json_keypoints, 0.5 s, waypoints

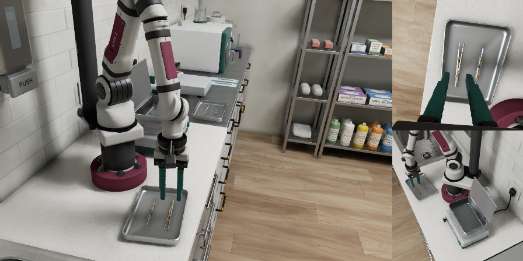R 52 -239 68, 0 0 -100, -81 59 0, 30. Camera -272 -819 587, 50 74 -44, 84 -54 5
{"arm": {"points": [52.2, -238.8, 188.0, 72.6, -254.0, 68.1, 32.1, -224.2, 68.0]}}

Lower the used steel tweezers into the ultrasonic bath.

{"arm": {"points": [50.8, -237.7, 137.9, 68.6, -251.3, 17.9, 33.4, -224.4, 17.8]}}
